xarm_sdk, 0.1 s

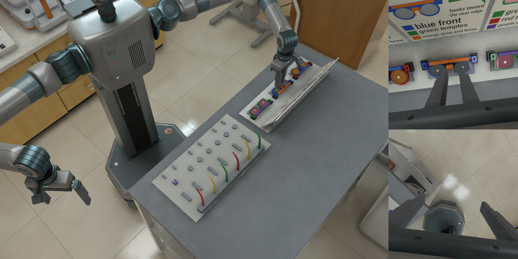R 502 -467 267, 0 0 -100, -64 -77 0, 128. L 446 586 55, 0 0 -100, 17 -98 0, 24. Base. Camera 1179 -359 1316, -50 30 -81, 59 80 -7
right.set_servo_cartesian([502.4, -467.3, 266.6, -179.8, 0.2, -40.0])
right.set_gripper_position(850)
left.set_servo_cartesian([445.6, 586.2, 54.7, -179.9, -0.3, 10.0])
left.set_gripper_position(161)
base.move(0.0, 0.0, 0.0)

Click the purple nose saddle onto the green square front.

right.set_servo_cartesian([502.6, -467.5, 266.4, -179.8, 0.2, -40.0])
left.set_servo_cartesian([453.4, 530.5, 65.8, -179.9, -0.3, 10.0])
base.move(-0.1, -0.1, 0.0)
